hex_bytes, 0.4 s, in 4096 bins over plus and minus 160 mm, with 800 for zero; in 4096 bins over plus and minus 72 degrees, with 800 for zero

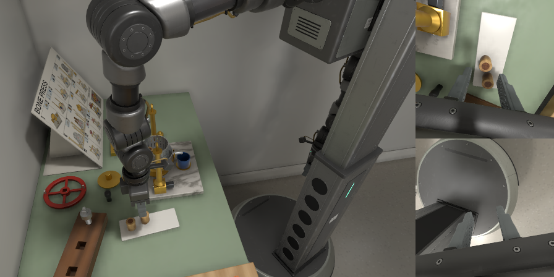R 526 1049 983, -21 97 -11, 42 19 89, 40. L -146 727 524, 1 100 0, 24 0 -97, 44. Base. Camera 1572, 4 66 75, 100 -6 0

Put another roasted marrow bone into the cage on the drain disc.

800800800800800800A3880480681580080080098D800800800
